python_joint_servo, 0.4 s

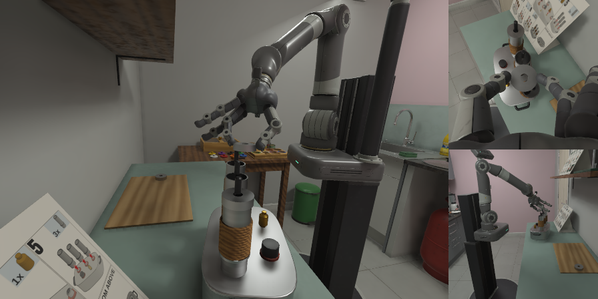R joints -50 -6 -13 130 41 32 6, 400 380 319, 22 63 -75, 96 -29 4, 51, tips 0 -37 176, 30 125 157, 0 37 178, -30 122 159. Torso joints 742. Base. Camera 446 896 419, 2 -97 -24, -100 -3 4
arm.servo_j([-0.868, -0.102, -0.221, 2.276, 0.715, 0.560, 0.097])
arm.gripper.move(0.051)
arm.move_thumb(0.000, -0.037, 0.176)
arm.move_index(0.030, 0.125, 0.157)
arm.move_middle(0.000, 0.037, 0.178)
arm.move_ring(-0.030, 0.122, 0.159)
torso.move(0.742)
base.move(0.000, 0.000, 0.000)

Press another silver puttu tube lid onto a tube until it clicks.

arm.servo_j([-0.898, -0.039, -0.212, 2.241, 0.896, 0.500, -0.014])
arm.gripper.move(0.036)
arm.move_thumb(0.000, -0.032, 0.175)
arm.move_middle(0.000, 0.030, 0.177)
arm.move_ring(-0.030, 0.125, 0.156)
